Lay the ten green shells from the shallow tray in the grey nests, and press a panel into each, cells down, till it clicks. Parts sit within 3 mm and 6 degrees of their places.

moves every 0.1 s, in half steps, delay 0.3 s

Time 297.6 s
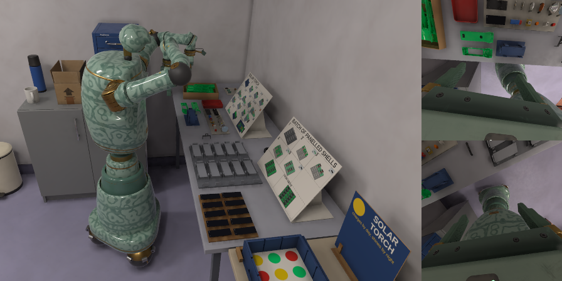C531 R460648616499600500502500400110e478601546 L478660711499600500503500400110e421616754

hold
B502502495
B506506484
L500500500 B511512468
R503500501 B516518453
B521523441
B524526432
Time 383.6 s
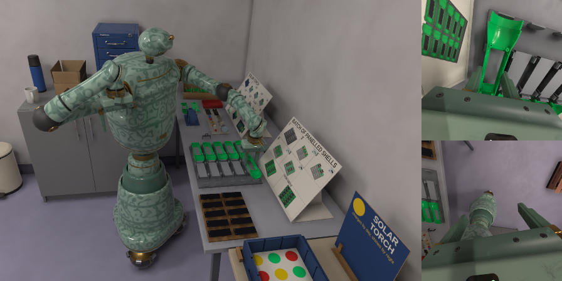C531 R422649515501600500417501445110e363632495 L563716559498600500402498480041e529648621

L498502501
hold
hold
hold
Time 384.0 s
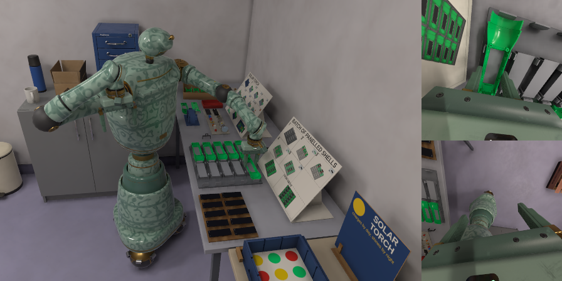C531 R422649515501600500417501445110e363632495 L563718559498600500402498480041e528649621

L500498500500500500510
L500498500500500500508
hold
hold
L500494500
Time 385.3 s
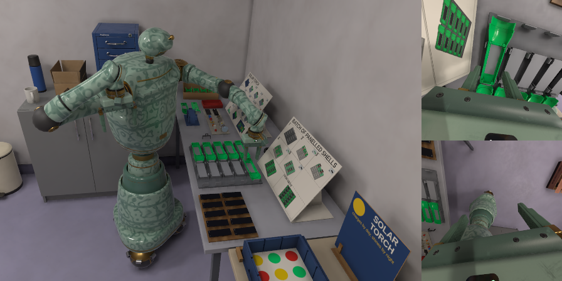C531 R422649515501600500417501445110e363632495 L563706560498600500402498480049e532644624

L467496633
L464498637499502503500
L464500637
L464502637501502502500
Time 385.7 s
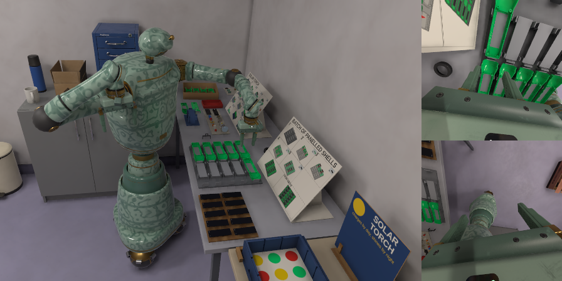C531 R422649515501600500417501445110e363632495 L558699580500600498402500481049e542636648

L462502637
L462502637
L463502635501502502500
L462502637
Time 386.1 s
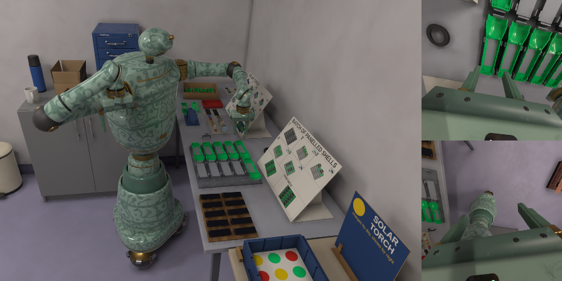C531 R422649515501600500417501445110e363632495 L551699608500600497402499482049e543635678

L462500637501502502500
L462500636
L459502634501502502500
L457502635
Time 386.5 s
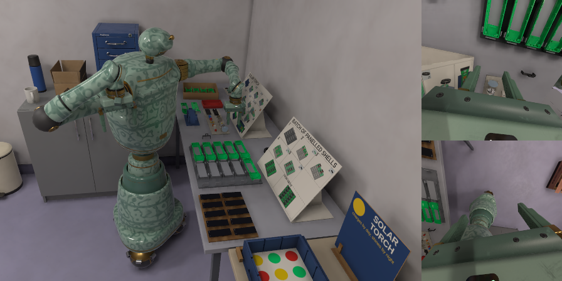C531 R422649516501600500417501445110e363632495 L544699636500600497401499483049e533636706

L458500637501502502500
L458500637e351506578
L457502635503502501500e348512557
L457502635e346512541
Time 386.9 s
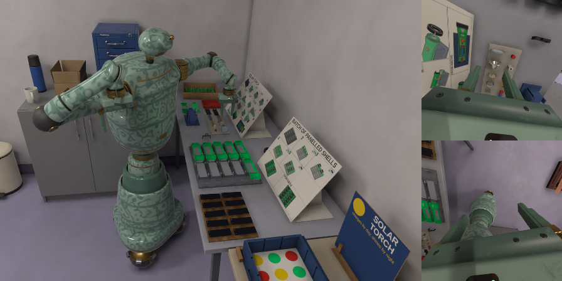C531 R422649516501600500417501445110e363632495 L536699664499600496401499484049e511637730

L455502636501502502500e349512522
L455500636e358512508
L455500634500502500500e371516493
L455500634e385516485
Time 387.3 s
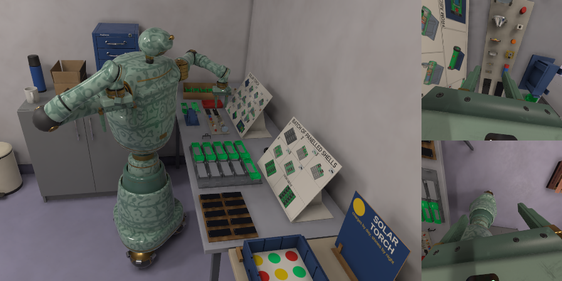C531 R422649516501600500417501445110e363632495 L528699691499600496401499486049e480638743

L453502635501502502500e407520481
L455500630501502502500e429518480
L458500616
L460500606500502500500e459466489
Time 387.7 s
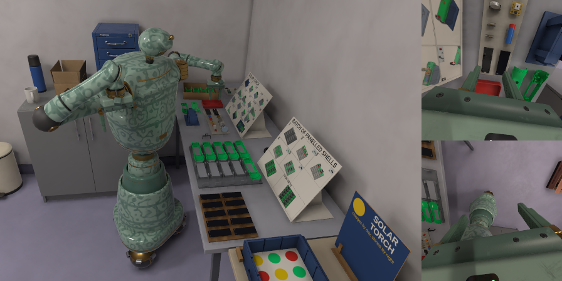C531 R422649516501600500417501445110e363632495 L519699719500600494401499487049e452642743

L461502603e481390497
L462498610e501366497
L460496617502502499500e507410495
L455498625
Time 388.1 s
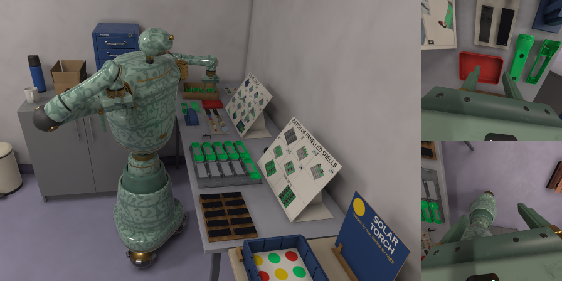C531 R422649516501600500417501445110e363632495 L511699742499600493401499488049e440642739

L451500631
L449500632500502500500
L449500632
L449502632
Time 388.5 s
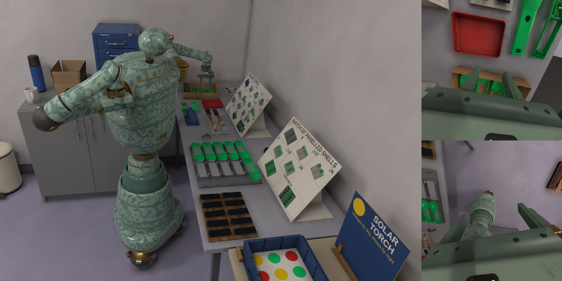C531 R422649515501600500417501445110e363632495 L502699766499600493401499489049e440625739

L455512619502500499500
L463530594502502499500
L475542560
L487540531
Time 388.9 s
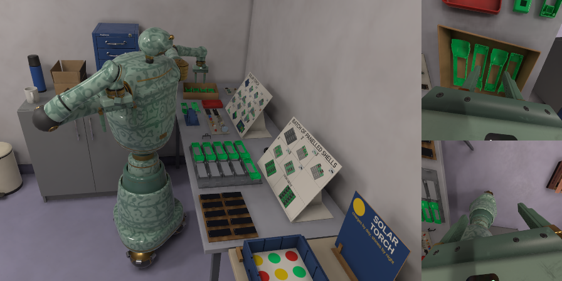C531 R422649516501600500417501445110e363632495 L492700793500600492400499490049e446631742

L495530513
L497516503
L498506501
hold
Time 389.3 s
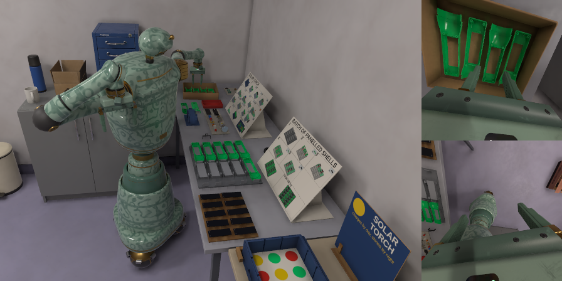C531 R422648516501600500417501445110e363632495 L488707804500600492400500491049e457640744

hold
hold
L499510492500498500497
L499520483499498498500
L501532476
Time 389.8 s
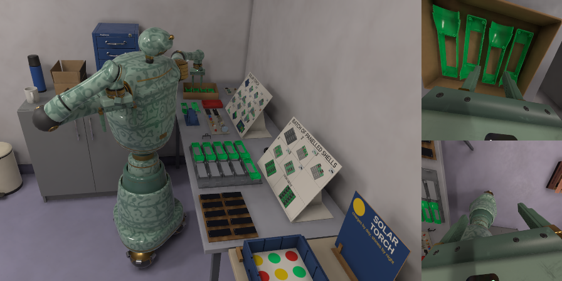C531 R422649516501600500417501445110e363632495 L488709804500600493400499491049e458641744

L501540476499500498500
L501538482
L499532492
L499524498
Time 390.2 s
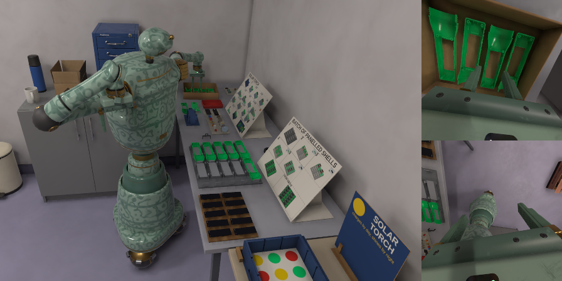C531 R422649516501600500417501445110e363632495 L488713801501600493400500490046e454643743

L500518500
L502512499
hold
hold
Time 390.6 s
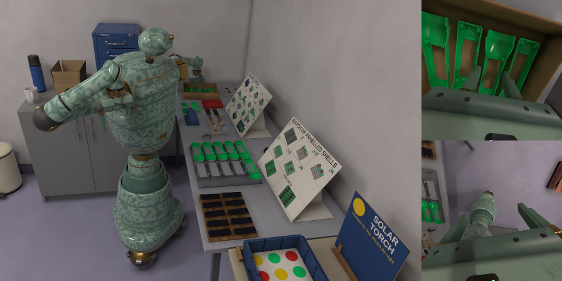C531 R422649516501600500417501445110e363632495 L488720799501600493400500490046e452646742

hold
L500500500500498500491
hold
hold
L500500500500500500493
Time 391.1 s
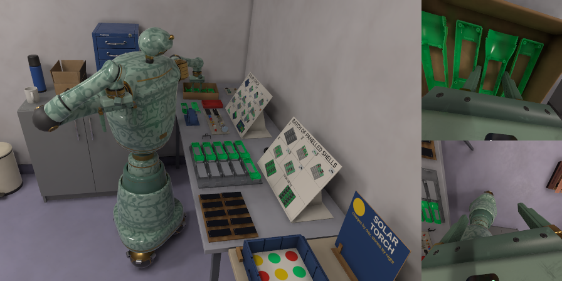C531 R422649516501600500417501445110e363632495 L488721799501600493400500490046e453647742

L500496500
L500492500
L498478501
L499462503
L497442503
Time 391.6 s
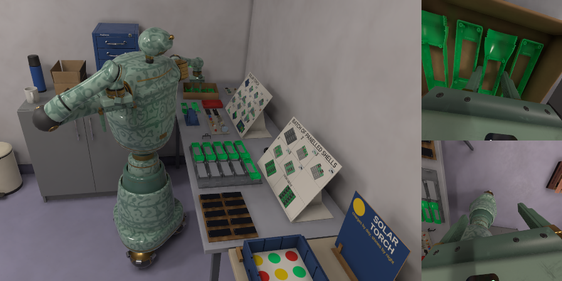C531 R422649516501600500417501445110e363632495 L488721799501600493401500490041e453647742

L498420505
L511416480
L531430435
L547456396500500500500
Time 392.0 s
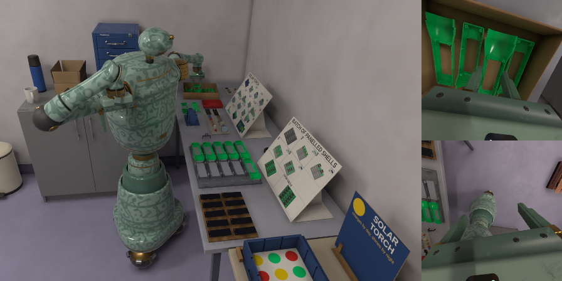C531 R422649516501600500417501445110e363632495 L488712799501600493401500489041e451643742

L556480375
L560496369499498498500e477454488
L559500367e496444491
L556500366e508450494
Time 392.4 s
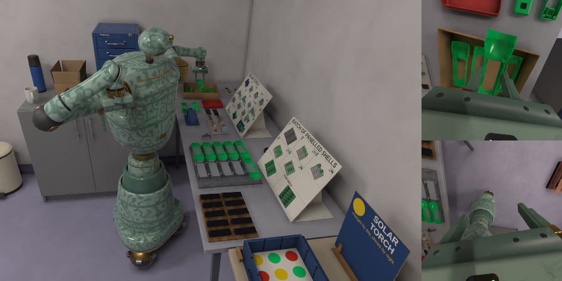C531 R422649516501600500417501445110e363632495 L495699785501600494401500489041e443631741

L554500365498498501500e519462499
L553502363e529472503
L553502363500498500500e542476506
L553500363e556478509
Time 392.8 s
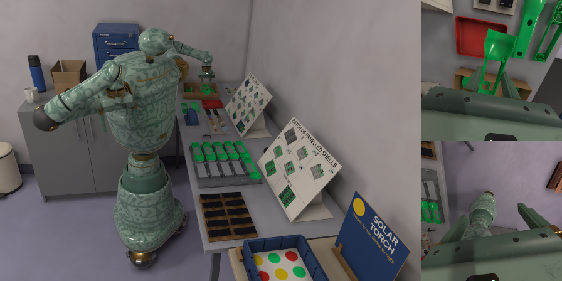C531 R422649516501600500417501445110e363632495 L506699757501600495401501488041e441620738

L551500363e569484510
L548500362e583490511
L546502361499498498500e594498508
L545500360e608506504
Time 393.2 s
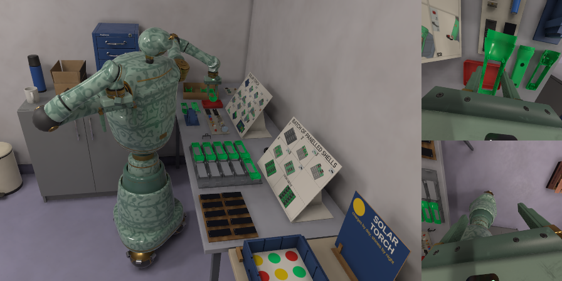C531 R422649516501600500417501445110e363632495 L517699729501600496401500487041e449614739

L542500358e619524500
L542500358500498500500e631540492
L541500359e639556480
L538500358e642574466
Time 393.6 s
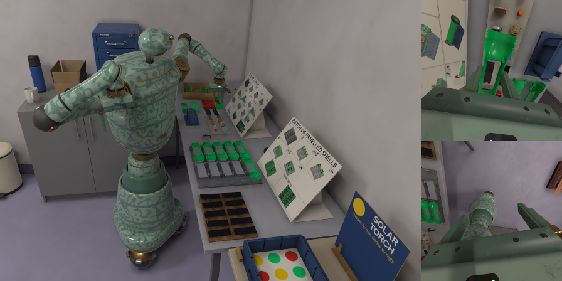C531 R422649516501600500417501445110e363632495 L526699701501600496401500486041e469613741

L536500359e638592451
L532500360499498498500
L530500359
L529498358500498500500
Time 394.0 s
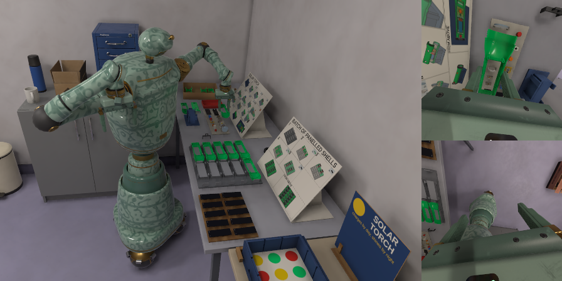C531 R422648516501600500417501445110e363632495 L534699672500600497401500485041e497624737

L528498356500498500500
L526500357
L523500358499498498500
L521500359499498498500
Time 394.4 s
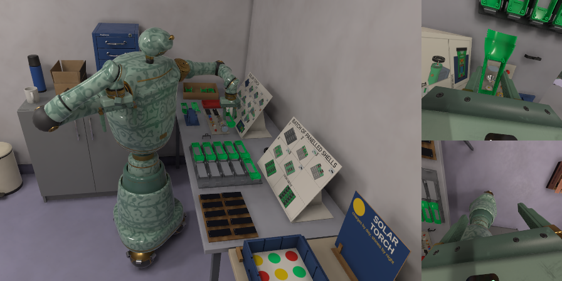C531 R422648516501600500417501445110e363632495 L540699643500600498401499484041e523646718

L520498357500498500500
L518498358500498500500
L516500359
L515500359499498498500
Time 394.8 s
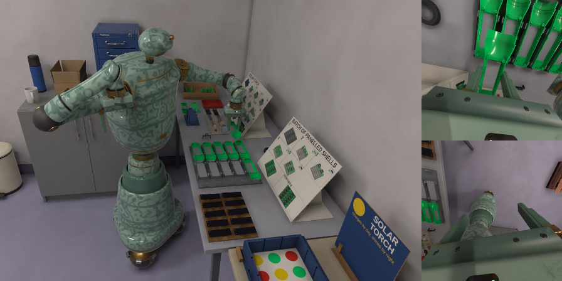C531 R422649516501600500417501445110e363632495 L545699613500600499401500483041e538656689

L513500360
L512500358499498498500
L512504358
L510516374
